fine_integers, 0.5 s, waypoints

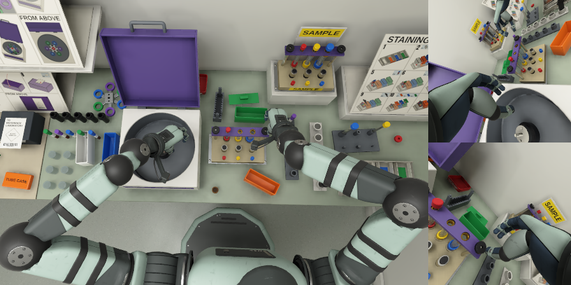R 510 -84 183, 4 4 -100, 100 2 4, 29, tips 13 18 105, 20 60 106, 6 60 105, -8 34 55. L 426 202 213, 0 -2 -100, -78 63 -1, 34, tips 13 -16 104, 20 -63 105, 5 -63 106, -8 -34 55. Base. Camera 228 81 1036, 25 1 -97, 4 -100 0
51018,-8444,18271,-21944,-22424,-935,2948,1262,1810,10495,2042,6017,10572,564,6019,10547,-813,3363,5511,42644,20211,21320,13480,-28288,214,3406,1301,-1608,10442,1997,-6267,10521,537,-6281,10557,-816,-3418,5510,0,0,0

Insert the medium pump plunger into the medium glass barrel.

52743,-27812,18075,-21966,-22383,-452,2948,1247,1824,10494,2040,6107,10572,561,6080,10544,-816,3388,5448,42654,20126,21356,13490,-28293,187,3449,1286,-1573,10485,1989,-6311,10498,536,-6345,10540,-814,-3418,5520,-2,-2,1
